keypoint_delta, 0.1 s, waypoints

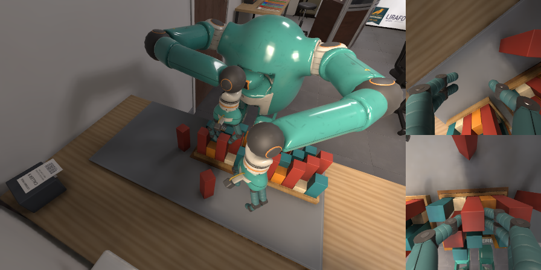R 86 500 452, 0 100 -1, -90 0 43, 33, tips 0 -25 145, 12 24 146, -12 24 146. L 133 514 250, 1 100 0, -43 0 90, 55, tips 0 37 145, 12 -35 147, -12 -35 146. Base. Camera 1406, 2 73 68, 100 -2 0

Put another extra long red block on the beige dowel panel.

R499503498489501509516501497t500516495i500486496m500486496 L500500500497500504501500496t500500500i500500500 B500500500
